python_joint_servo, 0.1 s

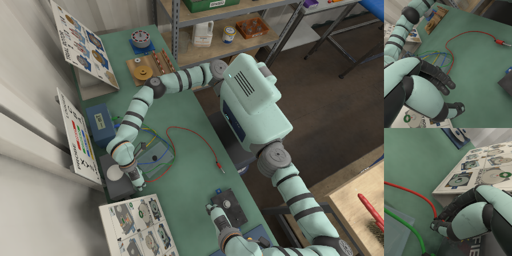R joints 108 29 -79 58 -77 73 114, 601 66 45, -1 0 -100, -1 100 0, 4, tips 21 32 104, 18 48 104, 3 49 105. L joints 106 105 -67 106 -68 103 91, 414 304 203, 0 1 -100, 0 100 1, 23, tips 13 -21 104, 18 -57 105, 3 -57 105. Torso joints 139. Base. Camera 543 242 859, -27 -35 -90, -90 43 10
right.servo_j([1.883, 0.509, -1.370, 1.006, -1.345, 1.267, 1.982])
right.gripper.move(0.004)
right.move_thumb(0.021, 0.032, 0.104)
right.move_index(0.018, 0.048, 0.104)
right.move_middle(0.003, 0.049, 0.105)
left.servo_j([1.845, 1.824, -1.165, 1.854, -1.194, 1.806, 1.583])
left.gripper.move(0.023)
left.move_thumb(0.013, -0.021, 0.104)
left.move_index(0.018, -0.057, 0.105)
left.move_middle(0.003, -0.057, 0.105)
torso.move(0.139)
base.move(0.000, 0.000, 0.000)

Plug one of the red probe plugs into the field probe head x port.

right.servo_j([1.886, 0.487, -1.370, 0.943, -1.343, 1.280, 1.942])
right.gripper.move(0.000)
right.move_thumb(0.014, 0.047, 0.098)
right.move_index(0.017, 0.041, 0.101)
right.move_middle(0.003, 0.046, 0.103)
left.servo_j([1.844, 1.818, -1.167, 1.848, -1.196, 1.806, 1.582])
left.gripper.move(0.024)
left.move_index(0.018, -0.058, 0.105)
